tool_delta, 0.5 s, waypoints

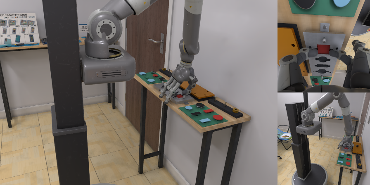R 237 554 1239, -6 99 14, -91 1 -42, 33, tips 0 -30 158, 30 98 175, 0 26 160, -30 95 176. Base. Camera 1427, 1 40 91, 100 -3 0

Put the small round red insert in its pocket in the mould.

R445494478501502500516t500493500i500523485m500509500r500525484 B500500500
